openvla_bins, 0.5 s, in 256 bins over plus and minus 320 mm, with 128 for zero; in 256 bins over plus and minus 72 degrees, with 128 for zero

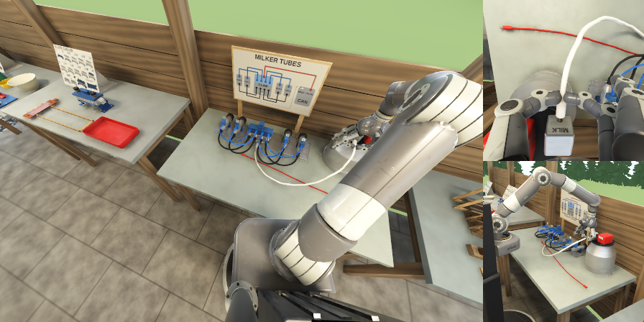R 552 -66 792, -8 62 78, -94 -30 14, 1, tips 0 -15 158, 30 95 176, 0 9 161, -30 95 176. Base. Head 2 56. Camera 862, 0 -56 -83

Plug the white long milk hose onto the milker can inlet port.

130 124 131 128 128 128 0 128 128 128 128 128 128 128 128 128 128 128 128 128 128 128 128 128
